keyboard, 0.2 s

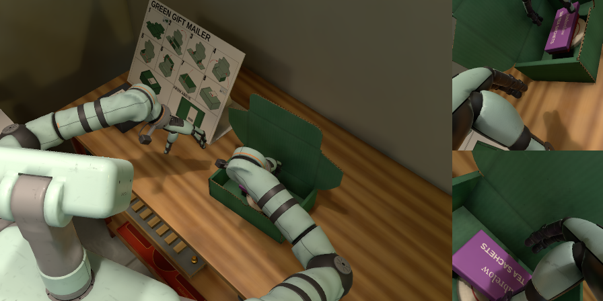R 88 962 711, 0 100 2, 64 -2 77, 70, tips 13 -2 105, 18 80 105, 3 81 105. L -123 925 799, 0 100 -1, -97 0 -22, 81, tips 13 10 103, 18 -89 104, 4 -90 106. Base. Camera 1865, -1 76 65, 100 1 0

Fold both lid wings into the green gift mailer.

R> d15 r24 s22 q5
